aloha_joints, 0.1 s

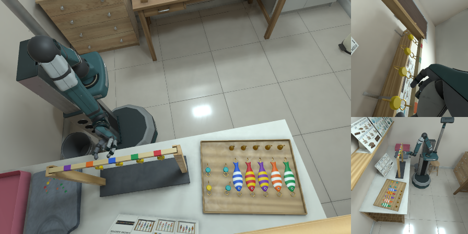R joints 76 25 139 -99 -74, 158 -526 1170, -38 -91 19, 85 -26 46, 39, tips 15 10 115, 15 84 116, 6 44 74. Torso joints 648. Base. Camera 471 -775 1908, 1 41 -91, 96 -25 -10
[1.335, 0.438, 2.418, -1.727, -1.290, 0.41, 0.015, 0.010, 0.115, 0.015, 0.084, 0.116, 0.006, 0.044, 0.074, 0.648, 0.000, 0.000, 0.000]

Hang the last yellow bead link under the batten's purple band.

[1.327, 0.438, 2.432, -1.743, -1.293, 0.41, 0.015, 0.009, 0.116, 0.015, 0.084, 0.116, 0.006, 0.044, 0.074, 0.648, 0.000, 0.000, 0.000]
